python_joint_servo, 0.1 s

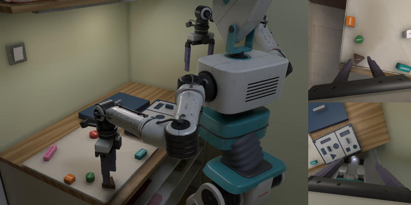R joints 124 24 -90 101 -57 97 -101, 367 -61 1094, 0 0 -100, 0 -100 0, 128. L joints 92 142 -97 128 85 -86 -144, 104 537 852, 0 0 -100, 76 -65 0, 60. Torso joints 319. Base. Camera -666 833 1523, 77 -48 -42, -52 -85 2
right.servo_j([2.156, 0.417, -1.573, 1.757, -0.997, 1.696, -1.765])
right.gripper.move(0.128)
left.servo_j([1.597, 2.479, -1.700, 2.238, 1.484, -1.494, -2.519])
left.gripper.move(0.060)
torso.move(0.319)
base.move(0.000, 0.000, 0.000)

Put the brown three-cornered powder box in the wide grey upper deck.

left.servo_j([1.598, 2.476, -1.747, 2.236, 1.455, -1.458, -2.518])
